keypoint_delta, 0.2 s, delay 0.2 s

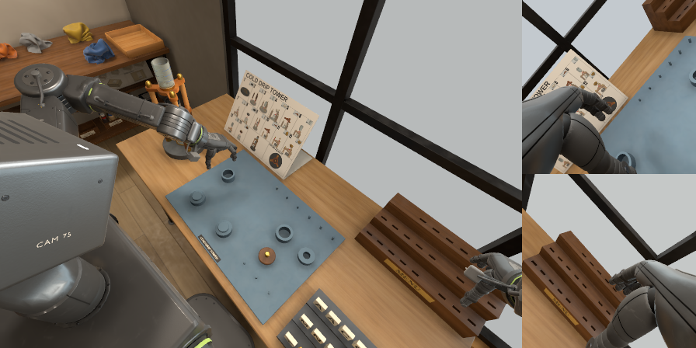R 426 485 129, 0 100 0, 66 0 75, 81, tips 13 -10 103, 18 89 104, 3 90 105, -11 90 102, -24 88 86. L -105 559 489, -1 100 1, -86 -1 -52, 68, tips 12 1 105, 20 -80 105, 5 -80 105, -8 -34 55, -18 -33 50. Base. Camera 820, 2 78 62, 100 -3 0

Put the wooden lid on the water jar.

R501500500499501500499501500 L556568421498500511501501484t500500500i500500500m500500500r500500500l500500499 B500500500
